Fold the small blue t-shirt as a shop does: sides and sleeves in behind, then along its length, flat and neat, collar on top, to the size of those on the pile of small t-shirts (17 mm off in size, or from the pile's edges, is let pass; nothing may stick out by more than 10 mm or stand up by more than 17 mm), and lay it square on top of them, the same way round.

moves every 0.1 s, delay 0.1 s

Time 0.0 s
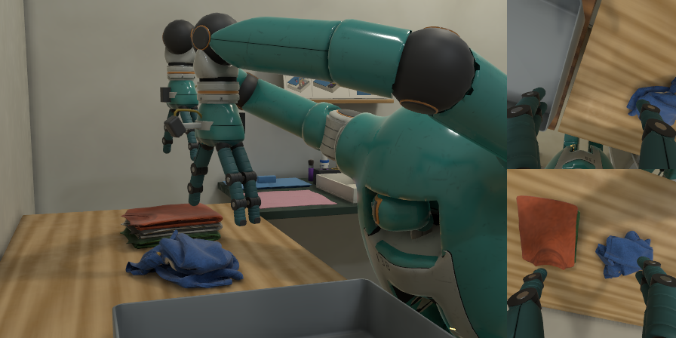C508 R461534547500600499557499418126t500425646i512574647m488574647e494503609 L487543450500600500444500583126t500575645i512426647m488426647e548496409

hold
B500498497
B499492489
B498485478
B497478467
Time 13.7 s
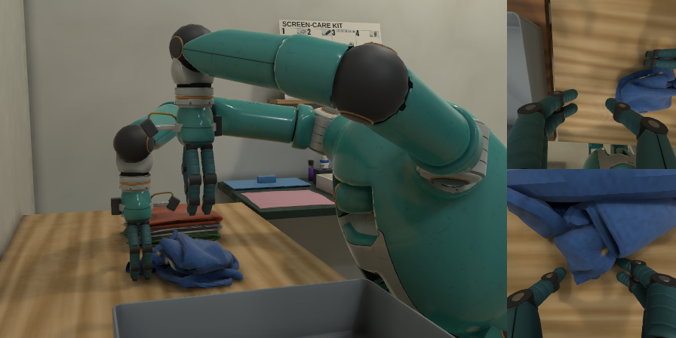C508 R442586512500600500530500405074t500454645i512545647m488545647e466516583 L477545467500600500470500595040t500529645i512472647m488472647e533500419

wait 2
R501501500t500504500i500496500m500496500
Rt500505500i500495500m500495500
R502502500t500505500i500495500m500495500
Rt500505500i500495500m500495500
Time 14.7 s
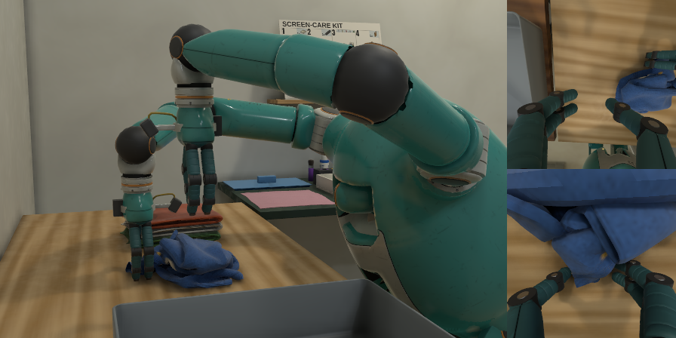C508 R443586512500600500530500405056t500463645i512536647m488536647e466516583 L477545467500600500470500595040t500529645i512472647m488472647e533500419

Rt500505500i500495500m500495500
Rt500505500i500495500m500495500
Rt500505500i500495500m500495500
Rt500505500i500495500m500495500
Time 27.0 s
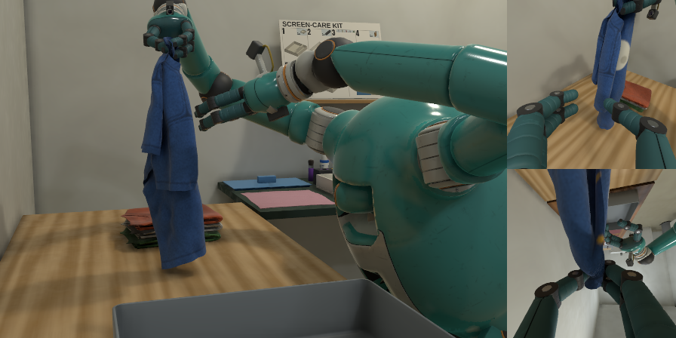C508 R460482512512542410599500513000t500491645i512506647m488506647e475502621 L483513486420536548551499586039t500528645i512472646m488472646e575504402

L495494522500490499500t500502500
L495494522500490499500
L495494523500490500500
L495494523500490500500
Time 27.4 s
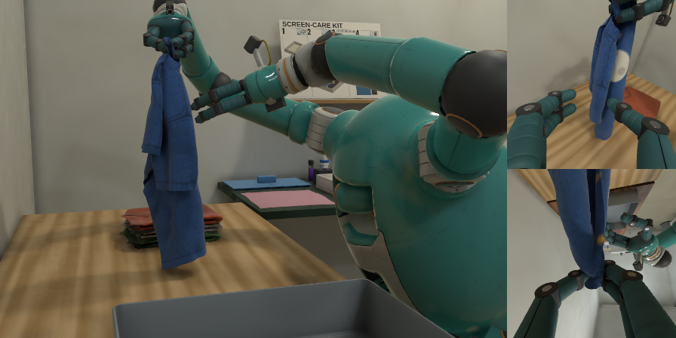C508 R460482512512542410599500513000t500491645i512506647m488506647e475502621 L481510495414537536538500592045t500532646i512470647m488470647e555501407

L495494523500490499500
L496495521500491499500
L498497512500495500500
R500500500
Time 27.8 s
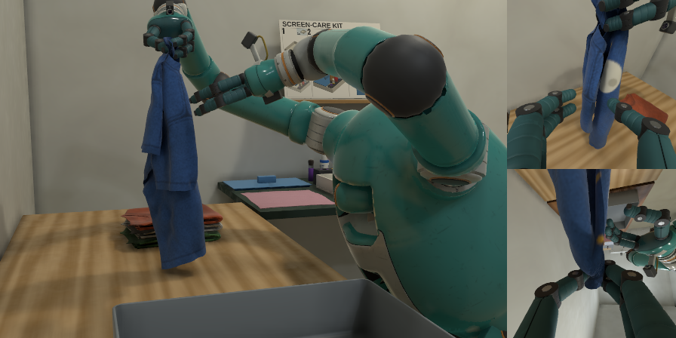C508 R460482512512542410599500513000t500491645i512506647m488506647e475502621 L479508504411538524526499597045t500532646i512470647m488470647e539496417

L500500499
hold
hold
L500501501
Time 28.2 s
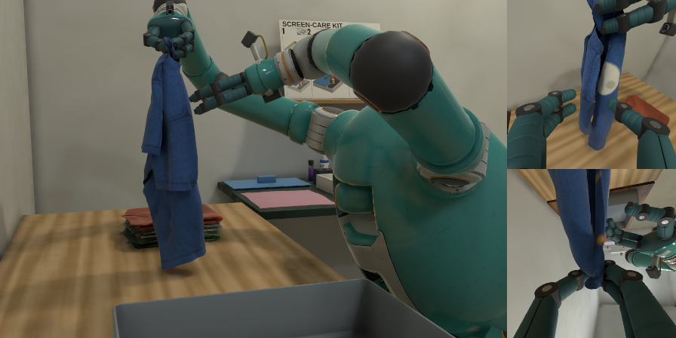C508 R460482512512542410599500513000t500491645i512506647m488506647e475502621 L479508504410537524525499597045t500532646i512470647m488470647e539496417

hold
hold
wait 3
L495502496t500495500i500504500m500504500e504500498
L490504493t500493499i500506499m500506499
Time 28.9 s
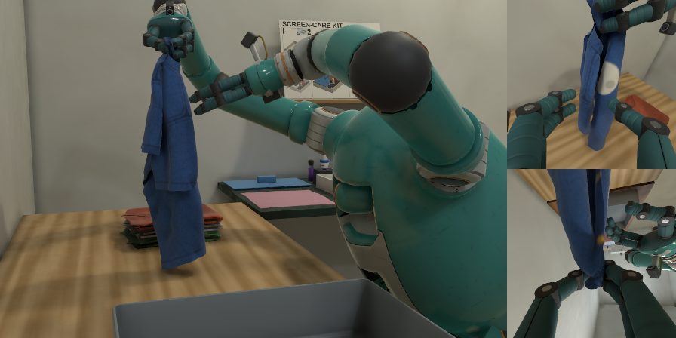C508 R460482512512542410599500513000t500491645i512506647m488506647e475502621 L478508504410537524525499597045t500532646i512470647m488470647e540496416

L489505492t500497500i500503500m500503500
L489505494t500492498i500506499m500506499
L489505496t500501500i500500501m500500501
L489505498i500499500m500499500
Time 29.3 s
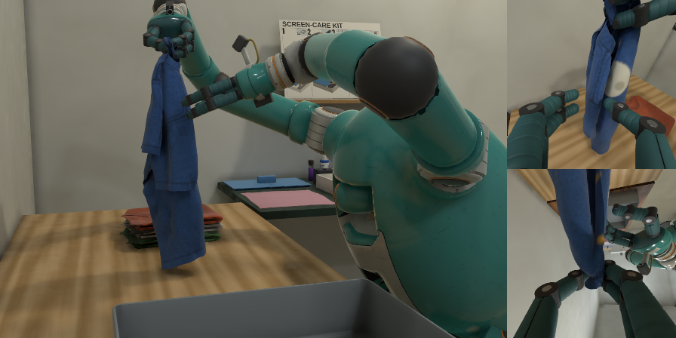C508 R460482512512542410599500513000t500491645i512506647m488506647e475502621 L474510501410537524525499597031t500524644i512476646m488476646e540499415

L490504501
L490504503i500499500m500499500
L489504504
L490504505
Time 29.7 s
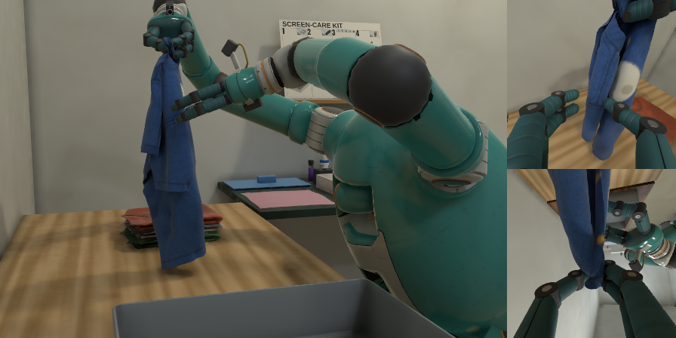C508 R460482512512542410599500513000t500491645i512506647m488506647e475502621 L469512502410538524525499597036t500527645i512474646m488474646e537501416

L494503504
hold
hold
Lt500497500i500504500m500504500
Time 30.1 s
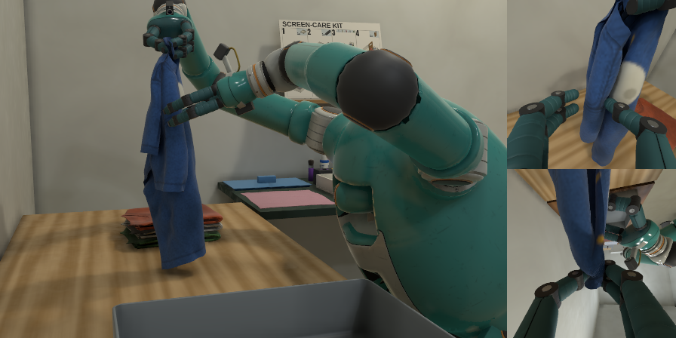C508 R460482512512542410599500513000t500491645i512506647m488506647e475502621 L467513503410537524525499597036t500527645i512474647m488474647e536502417

Lt500496500i500505500m500505500
Li500505500m500505500
Lt500496500i500505500m500505500
Lt500496500i500505500m500505500
Lt500496500i500505500m500505500
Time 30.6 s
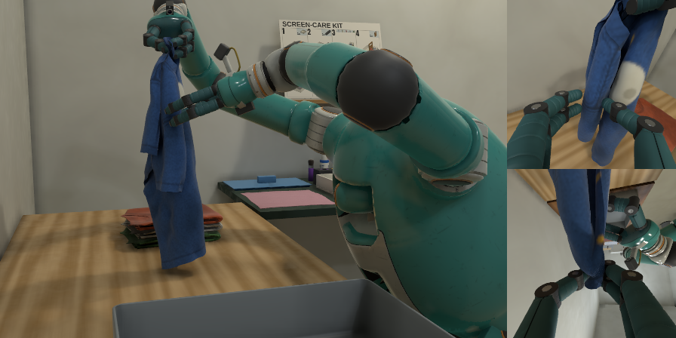C508 R460482512512542410599500513000t500491645i512506647m488506647e475502621 L467513503410537524525499597025t500522645i512480647m488480647e536502417

Lt500496501i500505500m500505500
Lt500496501i500505500m500505500
Lt500496500i500505500m500505500
Lt500494500i500505500m500505500
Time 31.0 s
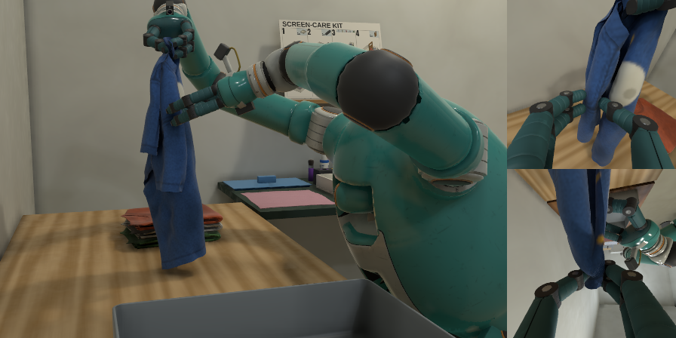C508 R460482512512542410599500513000t500491645i512506647m488506647e475502621 L467513503410537524525499597014t500517646i512486647m488486647e536502417

Lt500494500i500505500m500505500
Lt500495500i500505500m500505500
Lt500495500i500505500m500505500
Lt500495500i500505500m500505500
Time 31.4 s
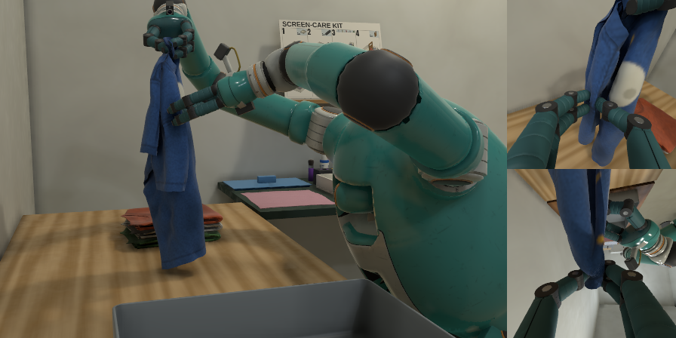C508 R460482512512542410599500513000t500491645i512506647m488506647e475502621 L467513503410537524525499597002t500511646i512492647m488492647e536502417

Lt500495500i500506500m500506500
Lt500494500i500506500m500506500
Lt500493499m500506499
Lt500485493i500512494m500513494
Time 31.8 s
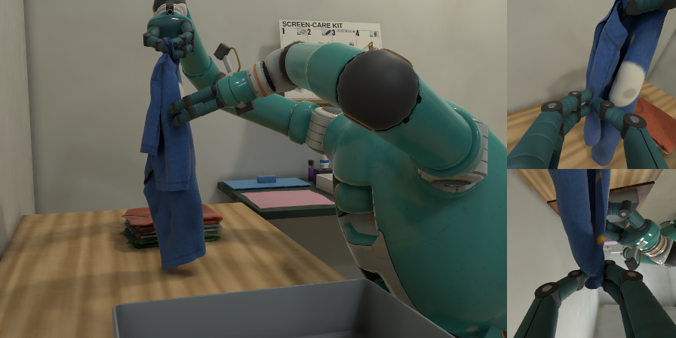C508 R460482512512542410599500513000t500492645i512506647m488506647e475502621 L467513503410537524525499597000t500508648i512495649m488494649e536502417

Lt500472484i500522488m500523488
Lt500464475i500530482m500531482
hold
Li500528483m500530482
hold
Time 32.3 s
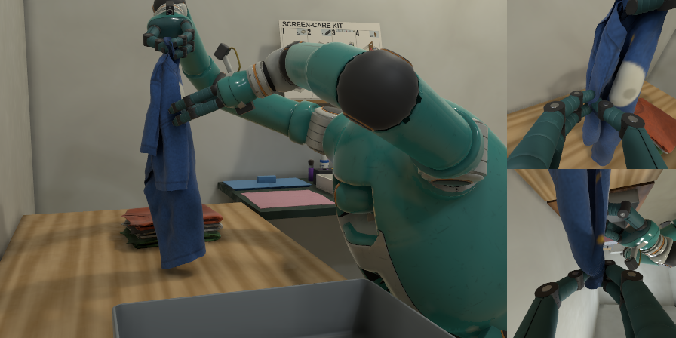C508 R460482512512542410599500513000t500492645i512506647m488506647e475502621 L467513503410537524525499597000t500507647i512497647m488495648e536502417

hold
hold
hold
hold
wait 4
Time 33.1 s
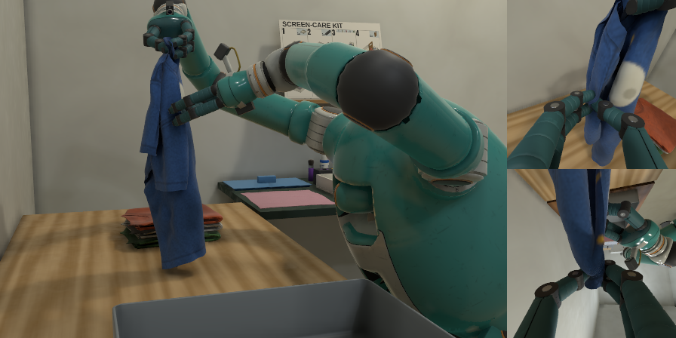C508 R460482512512542410599500513000t500492645i512506647m488506647e475502621 L467513503410537524525499597000t500507647i512498647m488495648e536502417

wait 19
Lt500466476
hold
hold
hold
hold
hold
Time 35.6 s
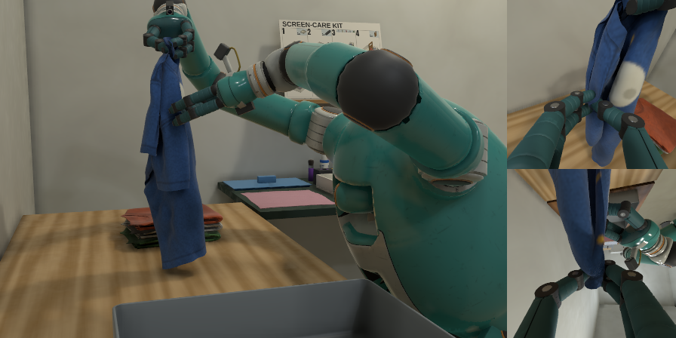C508 R460482512512542410599500513000t500492645i512506647m488506647e475502621 L467513503410537524525499597000t500507647i512498647m488495648e536502417

hold
hold
hold
hold
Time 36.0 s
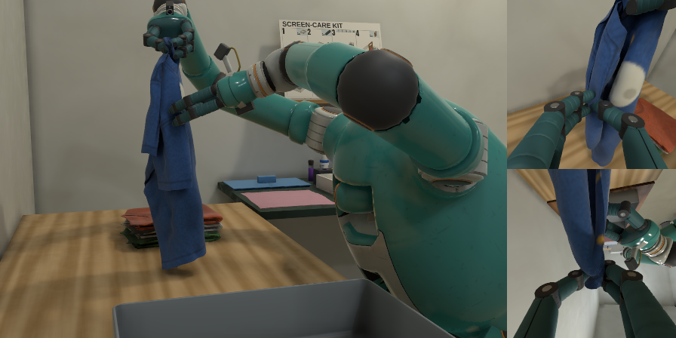C508 R460482512512542410599500513000t500492645i512506647m488506647e475502621 L467513503410537524525499597000t500507647i512498647m488495648e536502417

hold
hold
hold
hold
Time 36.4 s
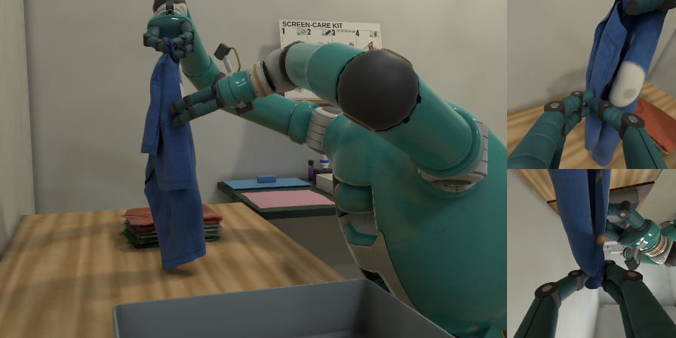C508 R460482512512542410599500513000t500492645i512506647m488506647e475502621 L467513503410537524525499597000t500507647i512498647m488495648e536502417

hold
hold
hold
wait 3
R500499504500501500500e503498505 L499494494494502501500
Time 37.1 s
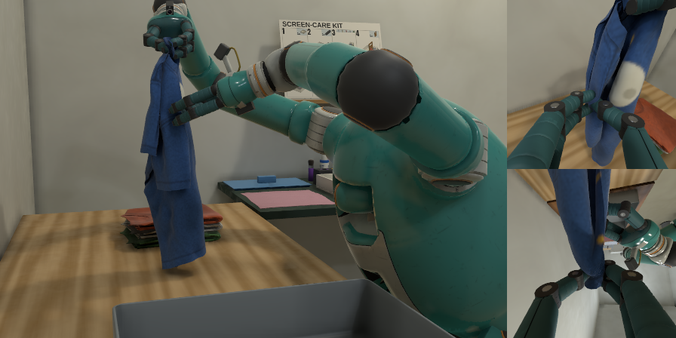C508 R460482512512542410599500513000t500492645i512506647m488506647e475502621 L467513503410537524525499597000t500507647i512498647m488496648e536502417

R500497507499503500500e506496510 L498489488489504501500
R501498508498503500500 L498486486487506501500
R502500507498503500500 L497487486487506501500
R501502505499503500500 L497487486488506502500
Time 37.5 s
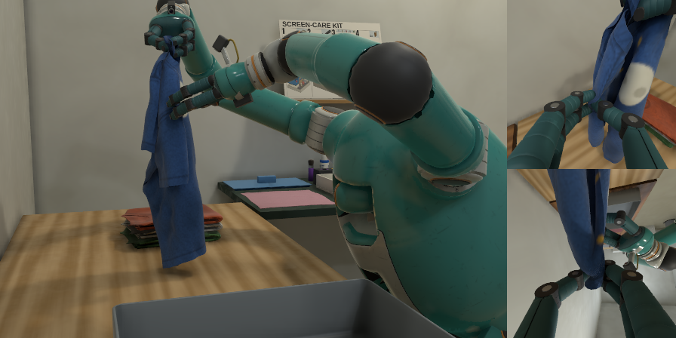C508 R460482515508540409600500509000t500492645i512506647m488506647e477502626 L466509498411540524532514594000t500507647i512498647m488496648e541499414

R502503504499503500500 L497488486488506502500
R501505502498503500500 L497488487487506501500
R501504501498503500500 L497488488487506501500
R500504501499503500500 L496488489487506501500
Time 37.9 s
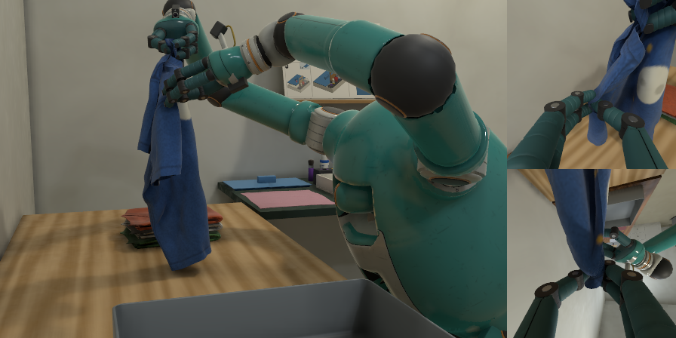C508 R461483516504538408600500505000t500491645i512506647m488506647e479502629 L465503493413542524539532586000t500506646i512498647m488496648e546497413

R500503500499503500500 L496488489487505501500e507492500
R500503499498504500500 L496488490487505502500
R500502500498504500500 L496488492487506502500
R500503500498503500500 L496489493487506501500
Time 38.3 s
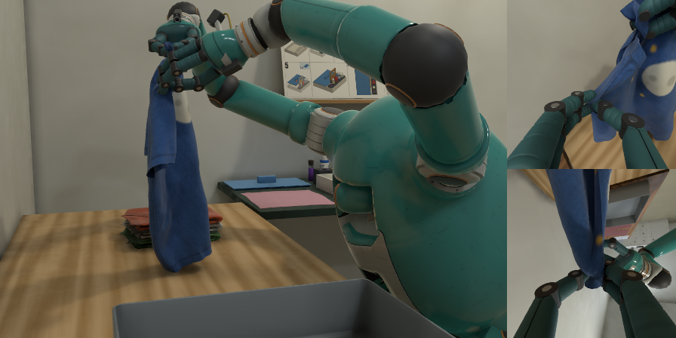C508 R461484516499536407600500499000t500491645i512506647m488506647e481503632 L463498488414545523545549575000t500506646i512498647m488496648e548494413

R499503499498503500500 L496490493487506501500
R499503499498503500500 L495490494488506501500
R499504499498504500500 L495489494488507501500
R498505499497504500500 L495489495488507501500
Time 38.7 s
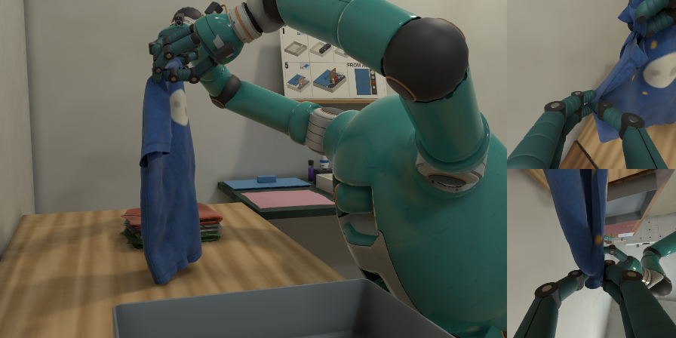C508 R460486516495533406600500495000t500491645i512506647m488506647e482503634 L461494486415548522551562560000t500506646i512499647m488496648e548492414

R498505498497504500500 L495490495488507501500
R499506497497503500500 L495490495488506501500
R499506496497503501500 L495490495488506501500
R499507496497504501500 L496490496488507501500
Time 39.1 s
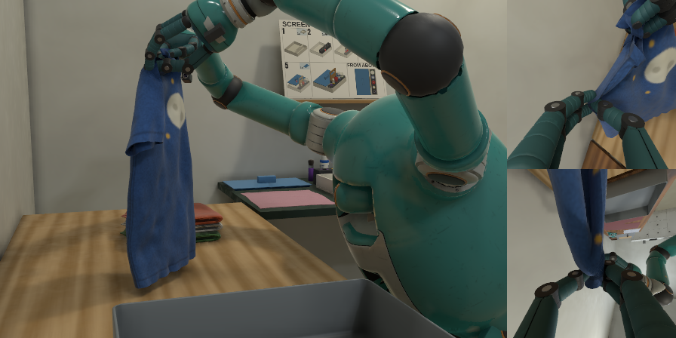C508 R459488514490529405599500489000t500491645i512506647m488506647e483504635 L459489483417551522555572543000t500506646i512499647m488496648e547491415

R499508495497504500500 L495490496487507501500
R499508494497504500500 L495490496487506501500
R499508493497503500500 L495490496488506501500
R499509492497503500500e501496499 L495491496488507501500
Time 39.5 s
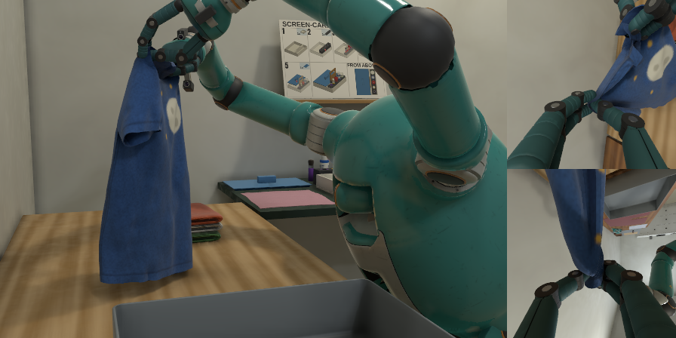C508 R459491512484524404599500484000t500491645i512506647m488506647e483504636 L457485482418554521557579523000t500506646i512499647m488496648e545489417

R499509491497504501500 L495491496488507501500
R499508491497504501500 L495491497488507501500
R499509490498504500500 L495490497488507501500
R499510488498504500500 L495491497488506501500
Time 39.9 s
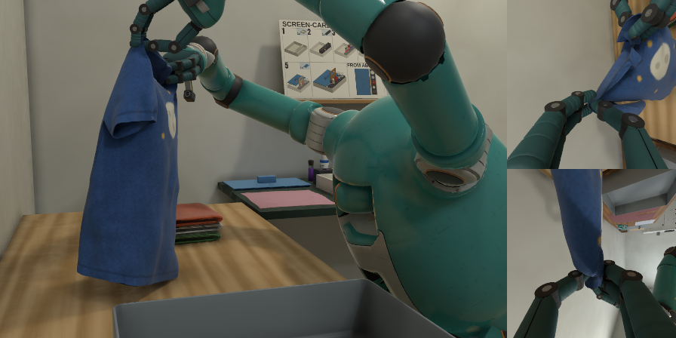C508 R458495508479520404598500479000t500491645i512505647m488506647e482503635 L455482481420556520558582502000t500506646i512499647m488496648e542487420

R499509487497503500500 L496492498489506501500
R500506492 L498494499493504501500e500494504
R500502497
hold
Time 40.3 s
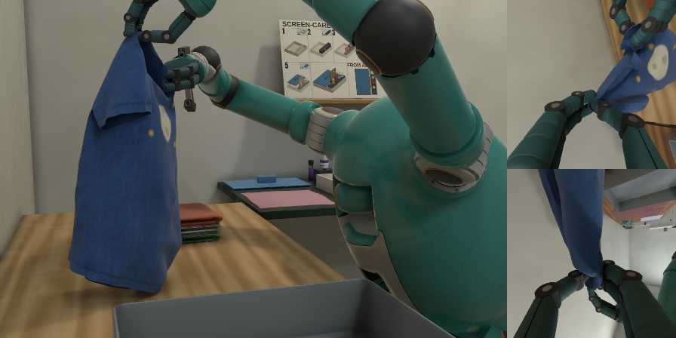C508 R458498504476517405597500476000t500492645i512505647m488506647e481503632 L453479480420558518556582488000t500506646i512499647m488496648e542485422

L500500500
hold
hold
hold
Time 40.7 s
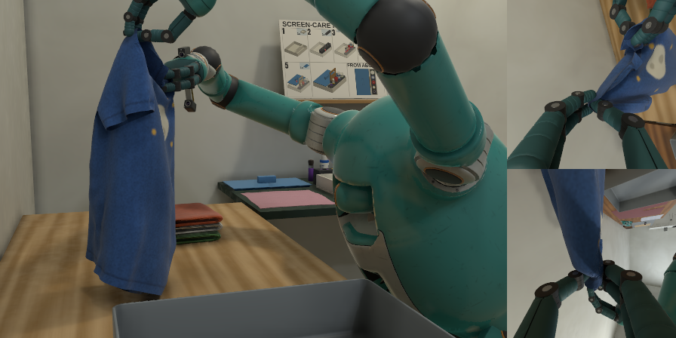C508 R458498504476517405597500475000t500492645i512505647m488506647e481503632 L453479480420558518556582488000t500506646i512499647m488496648e542485422

hold
hold
hold
hold
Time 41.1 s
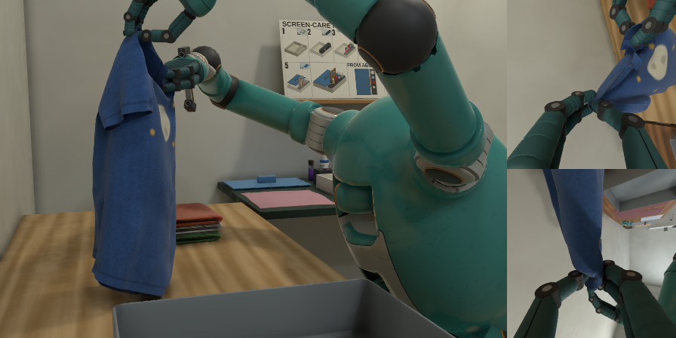C508 R458498504476517405597500475000t500492645i512505647m488506647e481503632 L453479480420558518556582488000t500506646i512499647m488496648e542485422

hold
hold
hold
hold
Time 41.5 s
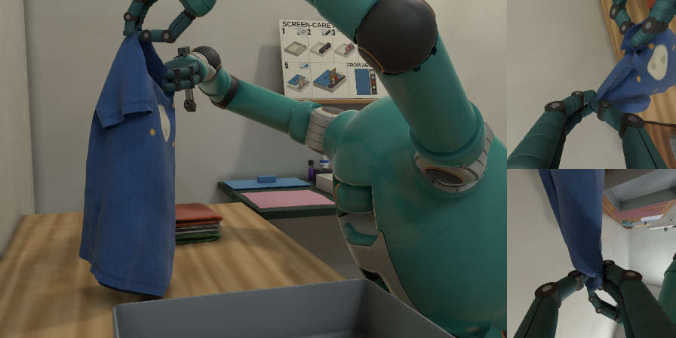C508 R458498504476517405597500475000t500492645i512505647m488506647e481503632 L453479480420558518556582488000t500506646i512499647m488496648e542485422

Rt500527483i500478487m500480488
Rt500506494i500499496m500499496
Rt500483500i500520500m500520500
Rt500475501i500524500m500525501
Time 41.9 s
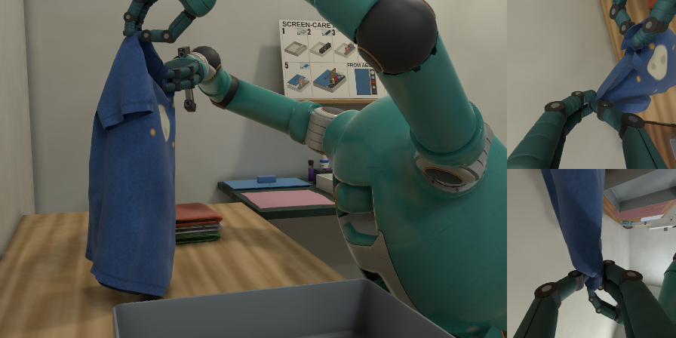C508 R458498504476517405597500475000t500491644i512507646m488508645e481503632 L453479480420558518556582488000t500506646i512499647m488496648e542485422

Rt500474502i500526500m500526501
Rt500487500i500514500m500513500
Rt500496500i500505500m500504500
Rt500501500
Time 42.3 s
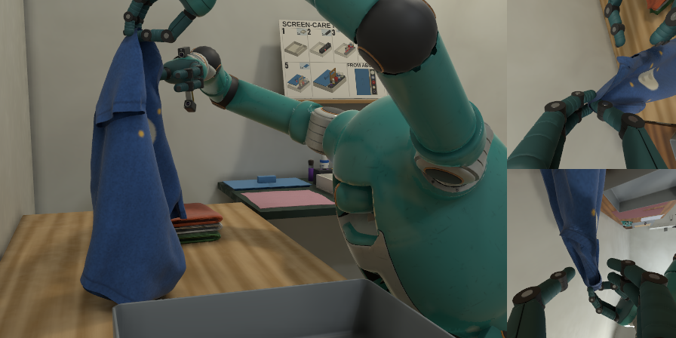C508 R458498504476518405597500475050t500466645i512533647m488533647e481503632 L453479480420557518556582488000t500506646i512499647m488496648e542485422

R502498506t500501500m500499500
R505495515
R507495521
R507496521
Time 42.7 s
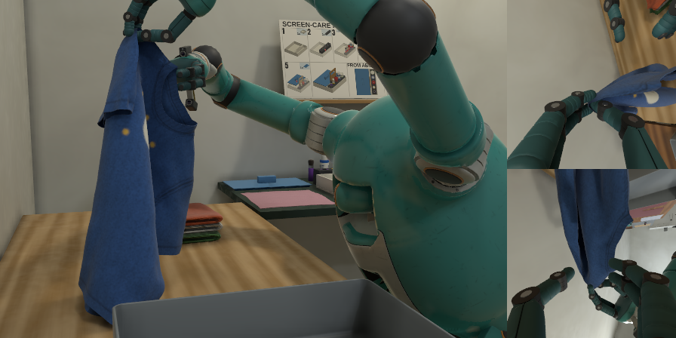C508 R459496508476517405597500475048t500467645i512532647m488532647e484503637 L453479480420558518556582488000t500506646i512499647m488496648e542485422

R505498518
R503499514
R500501511500500501500
R499504509499500501500
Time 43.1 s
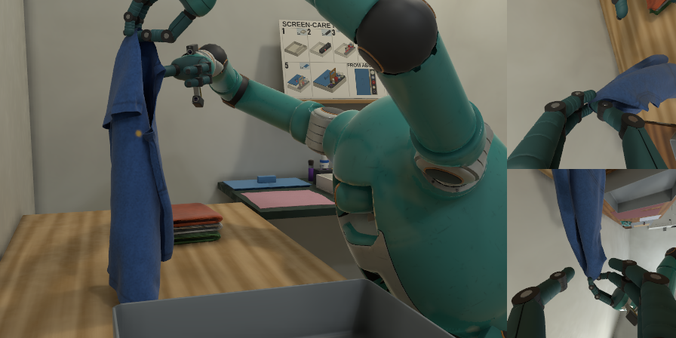C508 R461495515476517405597500475048t500467645i512532647m488532647e489503643 L453479480420558518556582488000t500506646i512499647m488496648e542485422

R498510507498499500500
R498514507497499500500
R497520506498499500500
R498524505498499501500
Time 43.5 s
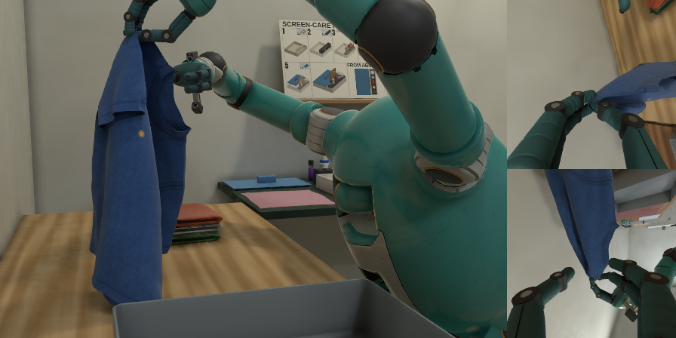C508 R460500519476514404597500476048t500467645i512532647m488532647e492506647 L453479480420558518556582488000t500506646i512499647m488496648e542485422

R498528504498499501500
R498532504497499500500
R498534503497499500500
R499534502498499501500
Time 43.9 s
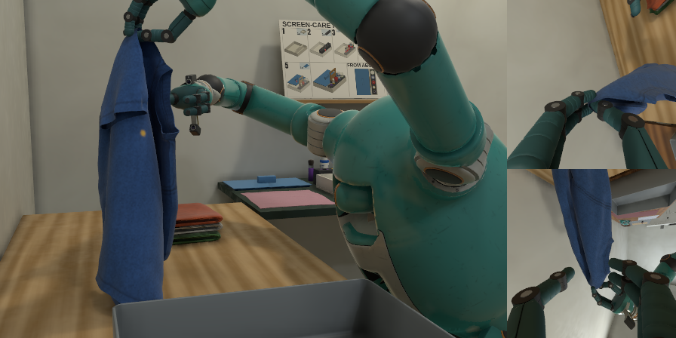C508 R459513520477511403597500477048t500467645i512532647m488532647e493510649 L453479480420558518556582488000t500506646i512499647m488496648e542485422

R500530501e495525501
R500517500499500500500e497517502
R500505500
hold
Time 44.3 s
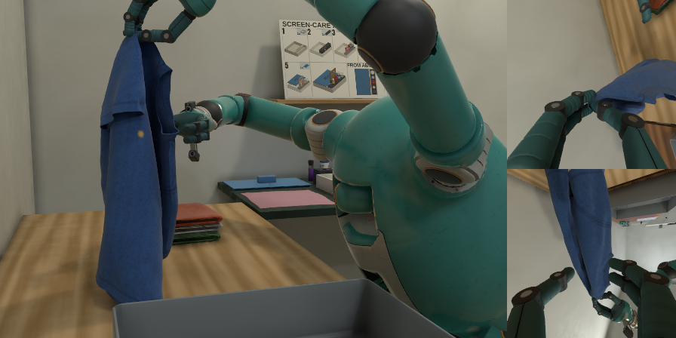C508 R459523521479509403598500479048t500467645i512532647m488532647e492516650 L453479480420558518556582488000t500506646i512499647m488496648e542485422

hold
hold
hold
hold
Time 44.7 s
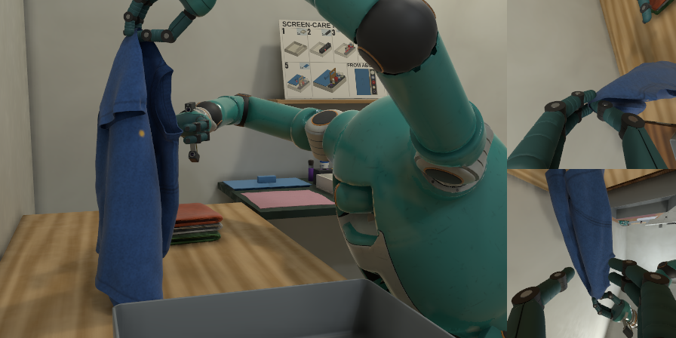C508 R459523521479509403598500479048t500467645i512532647m488532647e492516650 L453479480420558518556582488000t500506646i512499647m488496648e542485422

hold
hold
hold
hold
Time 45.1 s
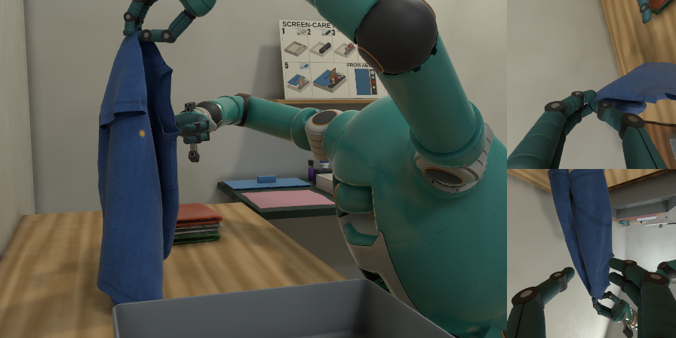C508 R459523521479509403598500478048t500467645i512532647m488532647e492516650 L453479480420558518556582488000t500506646i512499647m488496648e542485422

hold
hold
hold
hold
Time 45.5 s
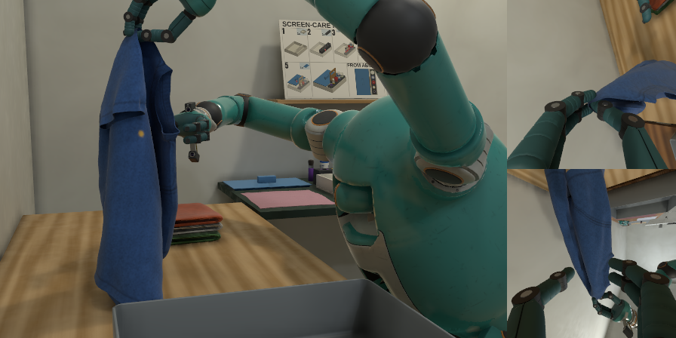C508 R459523521479509403598500478048t500467645i512532647m488532647e492516650 L453479480420558518556582488000t500506646i512499647m488496648e542485422

hold
hold
hold
hold
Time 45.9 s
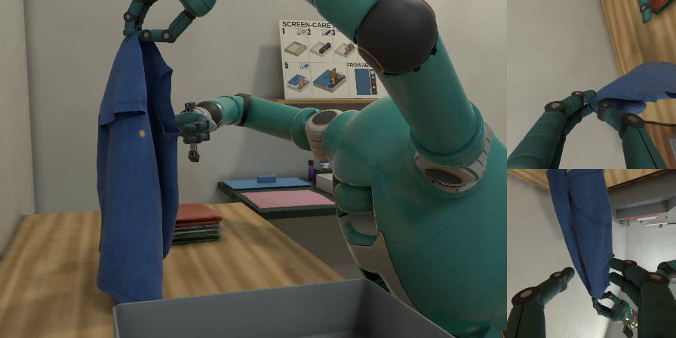C508 R459523521479509403598500478048t500467645i512532647m488532647e492516650 L453479480420558518556582488000t500506646i512499647m488496648e542485422

hold
hold
hold
hold
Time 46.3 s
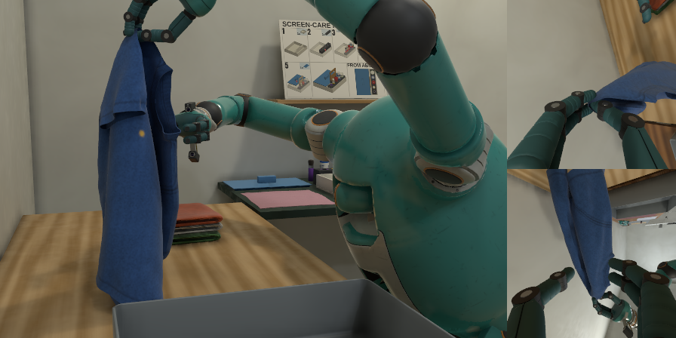C508 R459523521479509403598500478048t500467645i512532647m488532647e492516650 L453479480420558518556582488000t500506646i512499647m488496648e542485422

hold
hold
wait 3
R500501501500501500500 L499499501504496500500
R500502502501502500500 L497498502507492500500
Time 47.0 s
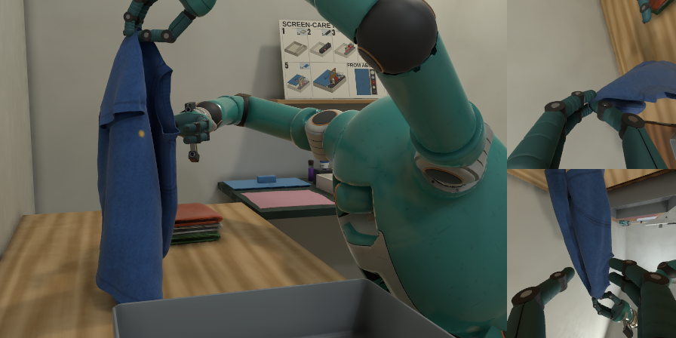C508 R459523521478509403598500478048t500467645i512532647m488532647e492517650 L453479480420557517557582491000t500506646i512499647m488496648e542485422

R501503503501502500500 L496498503509491500500
R501503503500502500500 L496498503509491500500
R500503503501502500500 L497498503509491500500
R500502503501502500500 L497497503509491500500
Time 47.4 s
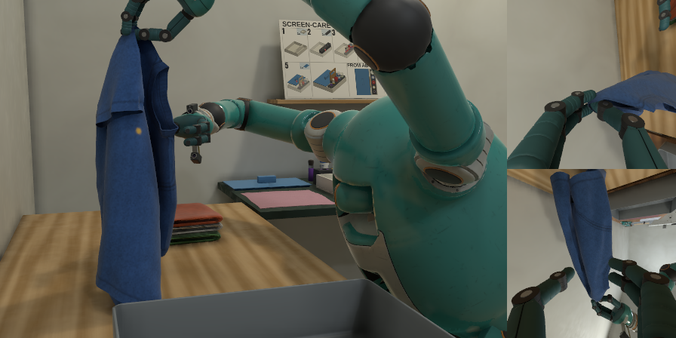C508 R459524522475510404597500475048t500467645i512532647m488532647e492520651 L452478481418555514557582510000t500506646i512499647m488496648e540484423

R501502503501502499500 L496498502509491499500
R501503503501502499500 L496498502509491499500
R500503502500502500500 L496498503509490500500
R501503502500502500500 L497498503509490500500
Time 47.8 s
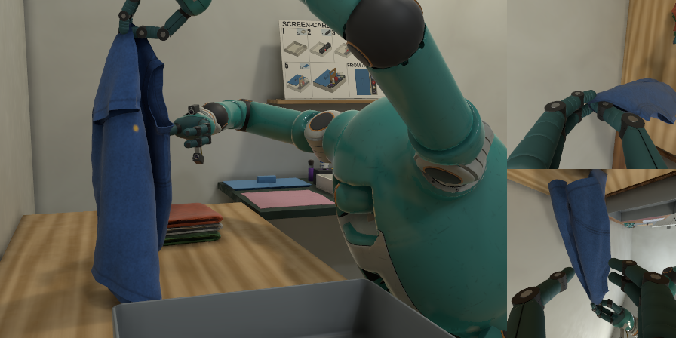C508 R459525523472511405596500472048t500467645i512532647m488532647e493521652 L450477482417554510555579528000t500506646i512498647m488496648e539483426

R501503503501502500500 L497498502509491500500
R500502503501502500500 L496497502509491500500
R501502502501502500500 L496498503509491500500
R501503503501502499500 L496498503509490500500
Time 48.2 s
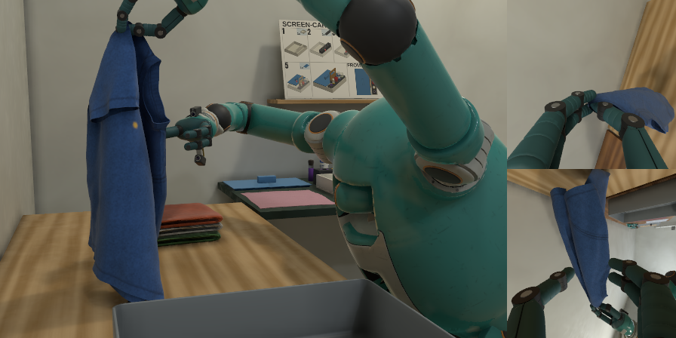C508 R460526524470513406595500469048t500467645i512532647m488532647e494522653 L448476483416554505550574546000t500506646i512499647m488496648e537482428

R501503503501502500500 L497498502509490499500
R501503503501502500500 L497497503509491499500
R500503502 L496498503509491500500
R500503502500502500500 L496498503509491500500
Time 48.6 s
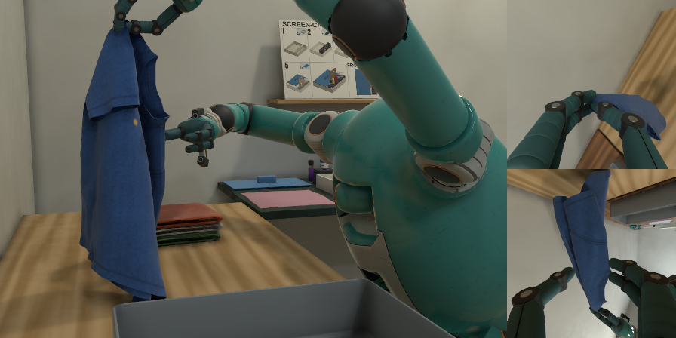C508 R460528526467514407594500467048t500467645i512532647m488532647e495523653 L447475484416554501543566562000t500506646i512499647m488496648e535480431

R501503503501503500500 L496498502509491500500
R501503503 L497497502509490500500
R501502503501502500500 L497498503509490500500e498494508
R500502503 L496498503509491499500
